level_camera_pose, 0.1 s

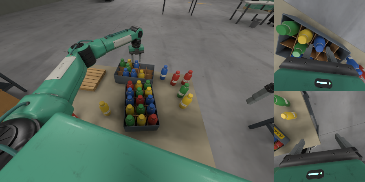R 481 289 163, 0 100 0, 95 0 -31, 110. L -6 443 680, 0 100 0, 99 0 17, 48. Base. Head 18 51. Camera 586, 0 78 62, 100 0 0
R620572291500600500595500469110 L499611420500600500599500517048 B500500500 E500500

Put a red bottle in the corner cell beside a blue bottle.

L499604420500600500599500517048 E499500
